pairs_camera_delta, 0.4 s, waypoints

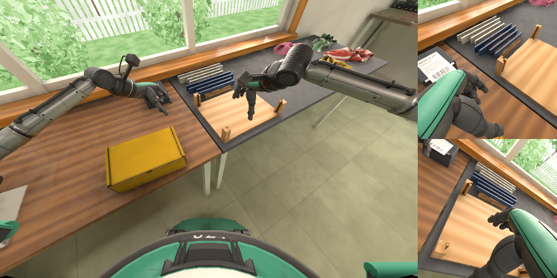R 122 -121 506, -5 57 82, -33 -78 53, 96, tips 15 -12 123, 21 106 124, 4 106 125, -13 107 122, -28 103 103. L -163 -132 551, 59 58 56, -2 71 -71, 45, tips 15 -4 126, 15 -84 126, 6 -44 75, -10 -40 66, -21 -39 60. Base. Head 0 48. Camera 1295, 0 -58 -82

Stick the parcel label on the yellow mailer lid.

R: position x=+0 y=+0 z=+0 thumb thumb_x=+0 thumb_y=+0 thumb_z=+0 index index_x=+1 index_y=+1 index_z=+0 middle middle_x=+0 middle_y=+1 middle_z=+0 ring ring_x=+0 ring_y=+0 ring_z=+0 little little_x=+0 little_y=+1 little_z=+0 | L: position x=-48 y=-9 z=+21 rotation rx=-13.4 ry=+0.7 rz=-26.6 grip=-17 thumb thumb_x=+0 thumb_y=-12 thumb_z=-1 index index_x=+0 index_y=+12 index_z=+0 middle middle_x=+0 middle_y=+0 middle_z=+0 ring ring_x=+0 ring_y=+0 ring_z=+1 little little_x=+0 little_y=+0 little_z=+0 | base forward=+0 left=+0 turn_left=+0.0 | head pan=-0.1 tilt=+0.0
